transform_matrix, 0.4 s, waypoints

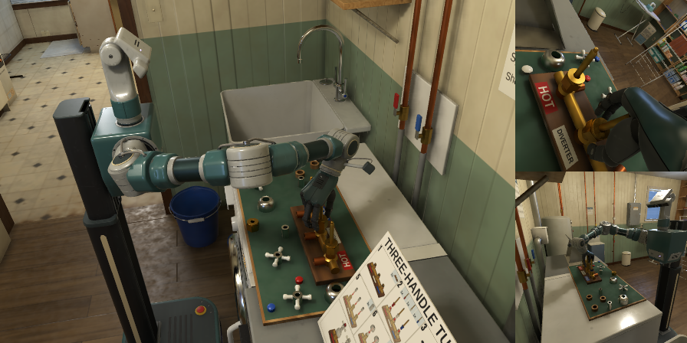R 547 -234 98, 0 1 -100, -80 -60 0, 45, tips 13 15 124, 25 75 125, 7 76 125, -10 41 59, -22 40 53. Base. Camera 296 -1163 903, 8 83 -55, 99 -13 -6
matrix: 0.597 -0.802 -0.002 0.547 -0.802 -0.597 0.006 -0.234 -0.006 -0.002 -1.000 0.098; gripper: 0.045; thumb: 0.013 0.015 0.124; index: 0.025 0.075 0.125; middle: 0.007 0.076 0.125; ring: -0.010 0.041 0.059; little: -0.022 0.040 0.053
base: 0.000 0.000 0.000

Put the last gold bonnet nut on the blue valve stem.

matrix: 0.604 -0.797 -0.003 0.547 -0.797 -0.604 0.007 -0.233 -0.007 -0.002 -1.000 0.115; gripper: 0.047; thumb: 0.016 0.015 0.124; index: 0.024 0.077 0.125; middle: 0.007 0.077 0.125; ring: -0.010 0.041 0.065; little: -0.022 0.040 0.057
